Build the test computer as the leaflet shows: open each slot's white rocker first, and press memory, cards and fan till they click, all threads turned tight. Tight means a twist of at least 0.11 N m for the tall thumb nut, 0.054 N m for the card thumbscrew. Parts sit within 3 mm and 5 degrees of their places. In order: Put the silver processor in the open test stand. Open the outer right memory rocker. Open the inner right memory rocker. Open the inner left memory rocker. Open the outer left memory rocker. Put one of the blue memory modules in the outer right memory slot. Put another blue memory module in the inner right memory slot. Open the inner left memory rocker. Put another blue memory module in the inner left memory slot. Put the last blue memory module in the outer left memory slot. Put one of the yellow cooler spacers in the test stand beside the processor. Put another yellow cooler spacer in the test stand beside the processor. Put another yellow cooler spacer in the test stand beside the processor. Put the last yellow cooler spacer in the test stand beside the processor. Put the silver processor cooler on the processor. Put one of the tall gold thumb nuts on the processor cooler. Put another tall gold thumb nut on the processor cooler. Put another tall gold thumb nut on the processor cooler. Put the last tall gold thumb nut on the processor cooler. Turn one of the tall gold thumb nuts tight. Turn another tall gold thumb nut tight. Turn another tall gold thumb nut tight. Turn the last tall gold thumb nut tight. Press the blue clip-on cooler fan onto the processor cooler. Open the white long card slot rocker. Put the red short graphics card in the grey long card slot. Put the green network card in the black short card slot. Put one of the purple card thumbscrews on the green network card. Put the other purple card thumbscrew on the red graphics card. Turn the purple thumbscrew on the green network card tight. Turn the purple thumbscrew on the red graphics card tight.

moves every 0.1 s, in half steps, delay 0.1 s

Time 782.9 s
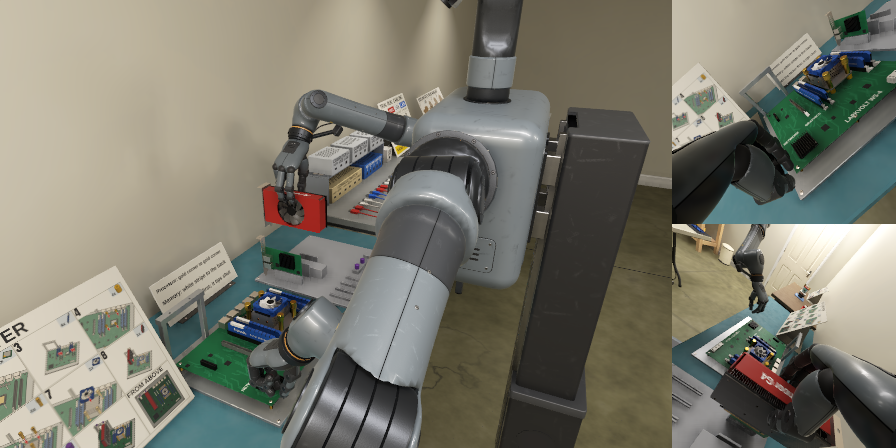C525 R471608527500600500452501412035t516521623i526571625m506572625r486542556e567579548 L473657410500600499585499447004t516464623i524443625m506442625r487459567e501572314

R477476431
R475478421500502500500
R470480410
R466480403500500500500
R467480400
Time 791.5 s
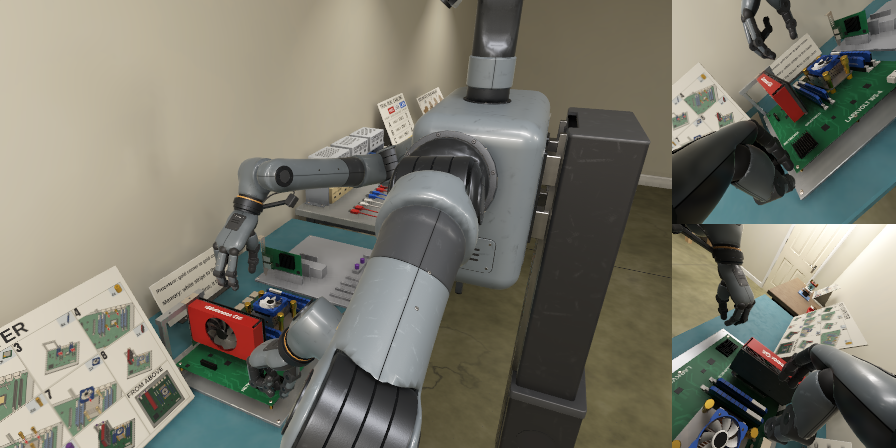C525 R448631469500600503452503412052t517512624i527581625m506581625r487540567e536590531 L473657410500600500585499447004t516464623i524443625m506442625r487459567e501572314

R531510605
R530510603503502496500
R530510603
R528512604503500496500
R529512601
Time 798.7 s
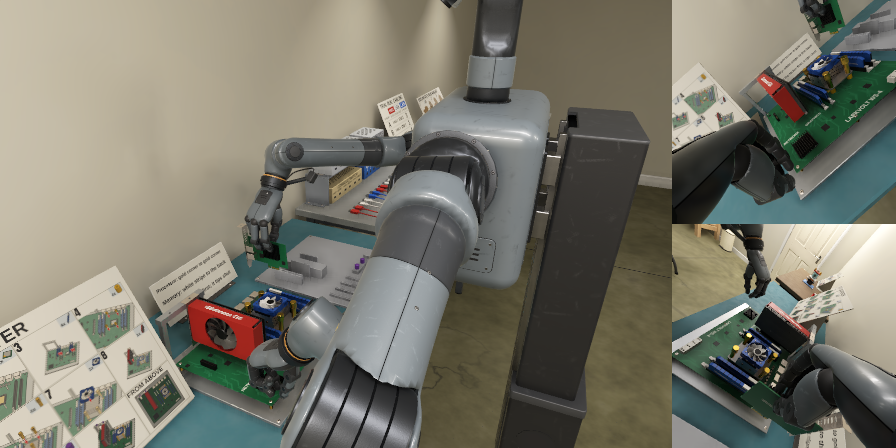C525 R457631503503600507452508413005t516536623i524558624m506558624r487542557e552584543 L473657410500600499585499447004t516464623i524443625m506442625r487459567e501572314

R469464404499498503500
R466464403
R466464403
R469462404
R470464406499500503500
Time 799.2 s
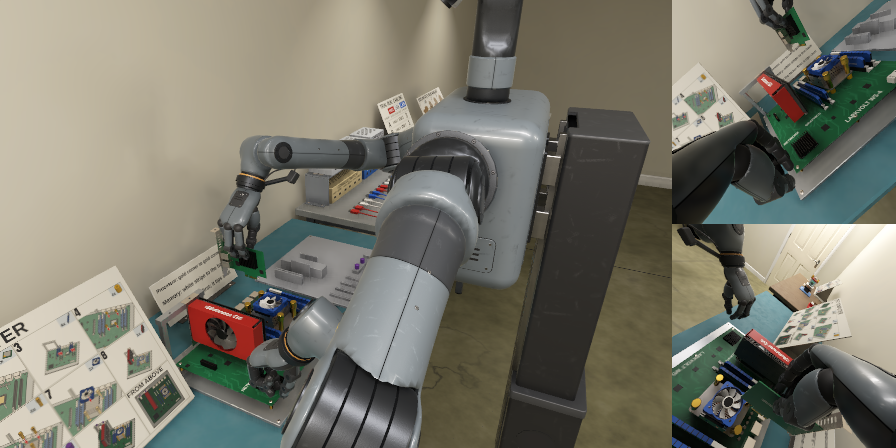C525 R448622476502600507453508412005t516536623i524558624m506558624r487542557e536584536 L473657410500600499585499447004t516464623i524443625m506442625r487459567e501572314

R468464407
R470468410
R473474422499498503500
R478482433
R481490443
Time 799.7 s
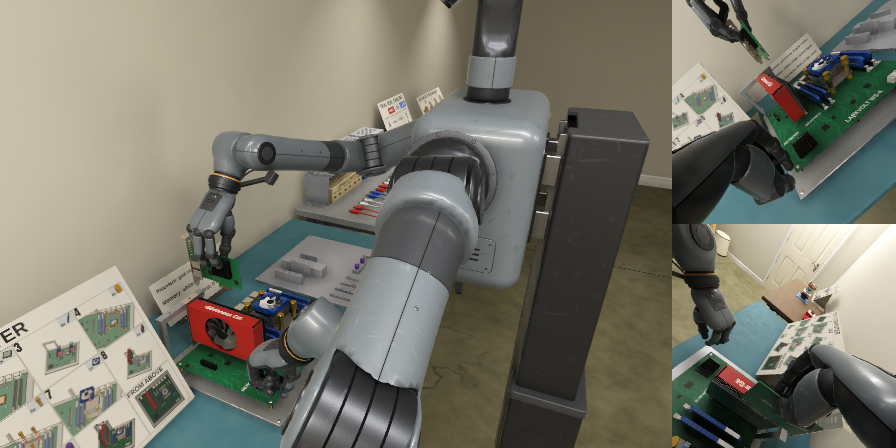C525 R439614453501600507453507412005t516536623i524558624m506558624r487542557e520582524 L473657410500600499585499447004t516464623i524443625m506442625r487459567e501572314

R484496450
R485504456
R488512461
R488520466
R490526471t506534483i499482492m500480489r500501499
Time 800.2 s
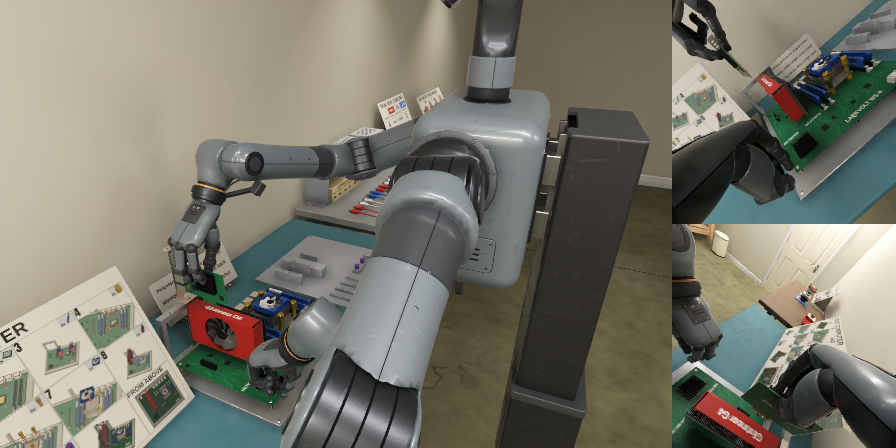C525 R435615440501600507453507412005t516536623i524558624m506558624r487542557e513581515 L473657410500600500585499447004t516464623i524443625m506442625r487459567e501572314

R494532478499500503500
R495538485
R497546490
R500554496
R501554497
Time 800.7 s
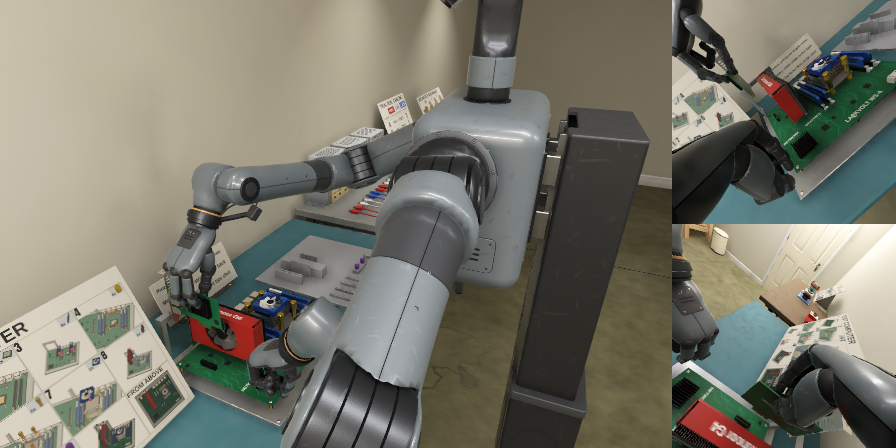C525 R433626435500600507453506412005t517536623i524558624m506558624r486543556e512584510 L473657410500600500585499447004t516464623i524443625m506442625r487459567e501572314

R500550500
R500544500
R500542500
R502542499
R500542500
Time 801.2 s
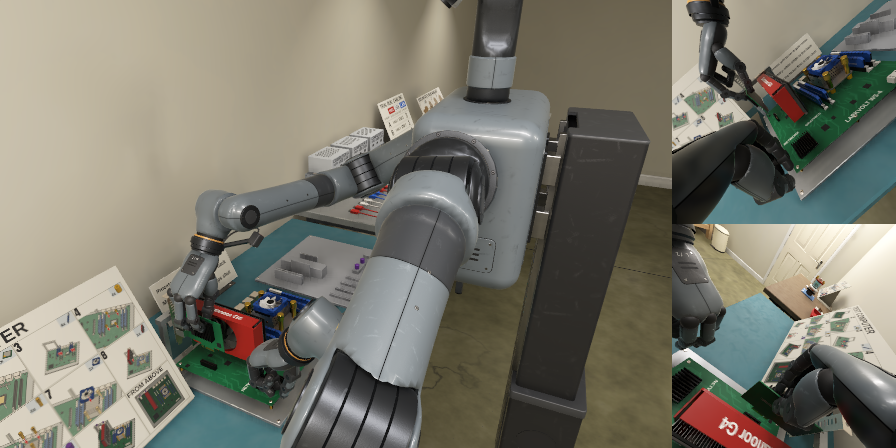C525 R433639435500600507453506412005t517536623i524558624m506558624r486543556e514589508 L473657410500600500585499447004t516464623i524443625m506442625r487459567e501572314

R495532503
R492518506
R494506505
R498500501
hold
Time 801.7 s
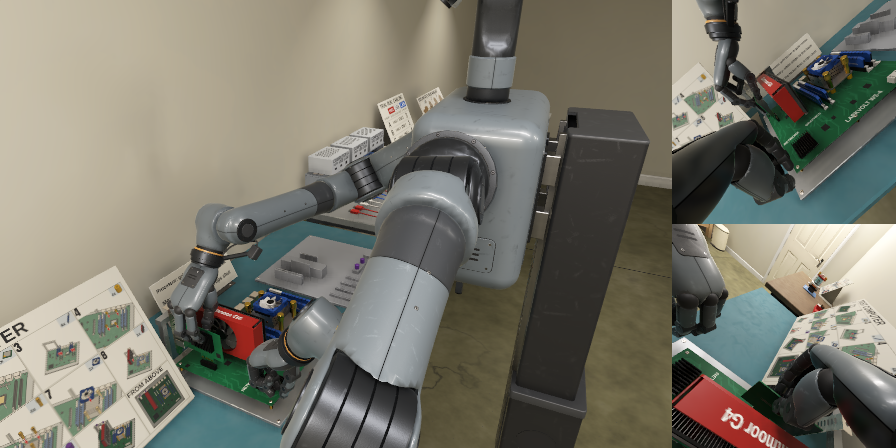C525 R432645436500600507453506412005t517536623i524558624m506558624r486543556e515591506 L473657410500600500585499447004t516464623i524443625m506442625r487459567e501572314

hold
hold
R500500500
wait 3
R500506500500496500500
R499512503499492498500
R499516503499494498500
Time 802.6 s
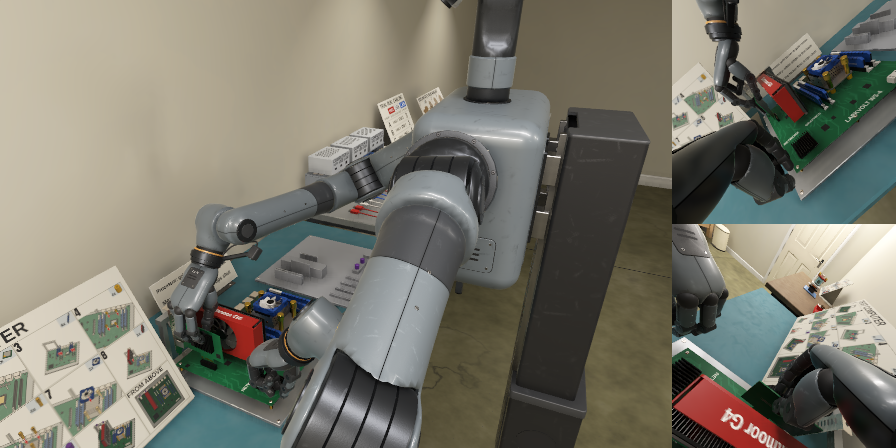C525 R432646436500600507454506411005t517536623i524558624m506558624r486543556e515591505 L473657410500600500585499447004t516464623i524443625m506442625r487459567e501572314

R498514501
R500508500
hold
hold
R501508502
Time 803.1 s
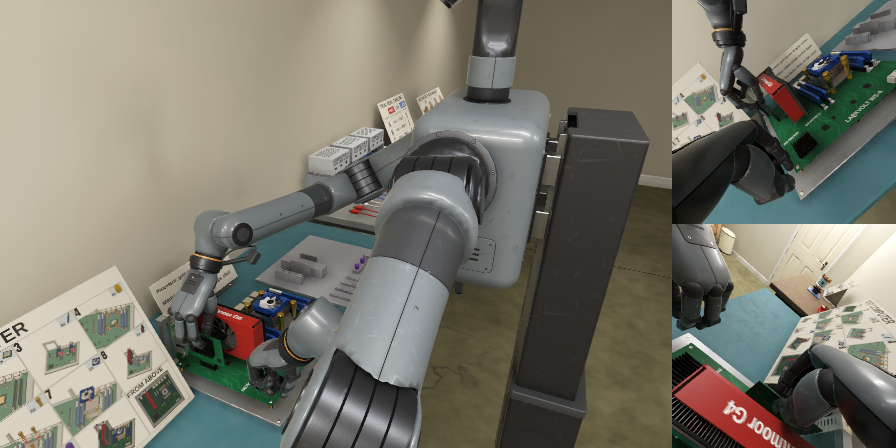C525 R432648436500600506457506410005t517536623i524558624m506558624r486543556e514591504 L473657410500600500585499447004t516464623i524443625m506442625r487459567e501572314

R502514504
R503518505t505533484m500480488
R503524505
R503526505
Rt505535482i499483493m500483491
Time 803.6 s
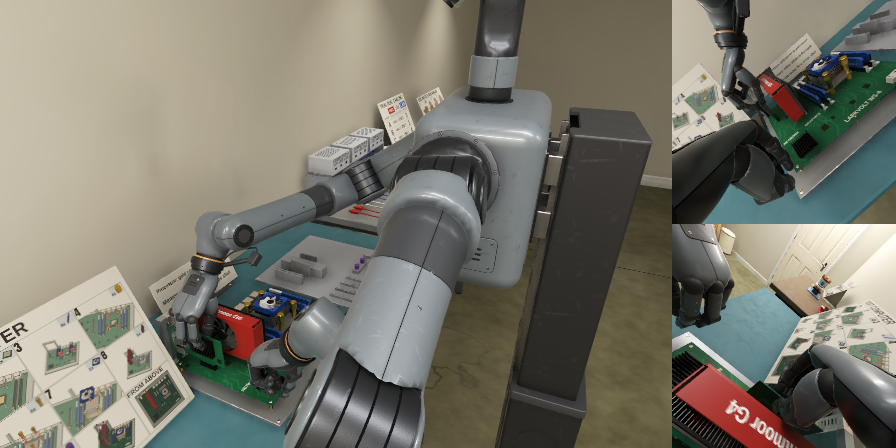C525 R432649436499600506457505410005t517536623i524558624m506557624r486543556e514591504 L473657410500600500585500447004t516464623i524443625m506442625r487459567e501572314

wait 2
R502524508
R503524510
R503524512
R506524513
hold
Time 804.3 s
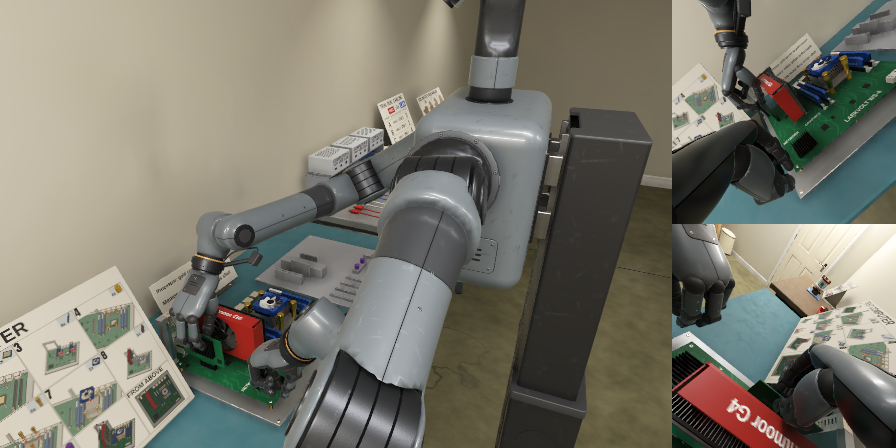C525 R432649436499600506457505410005t517537623i525558624m506558624r486543556e515592504 L473657410500600500585500447004t516464623i524443625m506442625r487459567e501572314

R503522512
R504508507
R502494504
R502492504
hold
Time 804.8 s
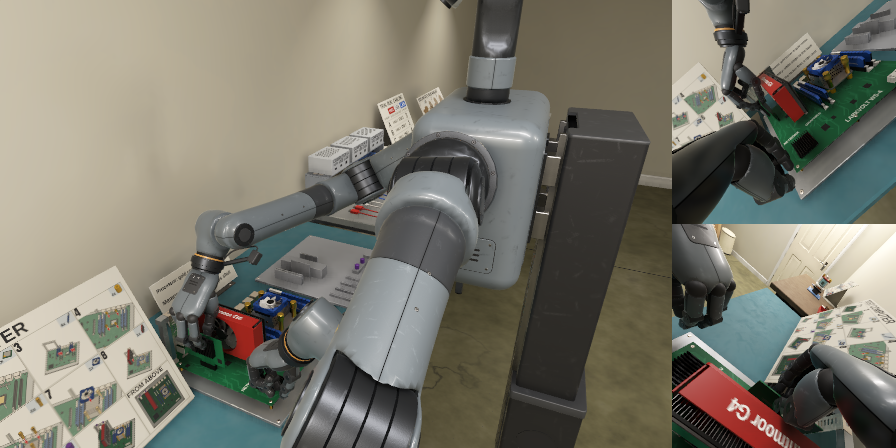C525 R432648436500600506457505410005t517537623i525559624m506558624r486543556e515592505 L473657410501600500585499447004t516464623i524443625m506442625r487459567e501572314

hold
R500498500
hold
hold
hold
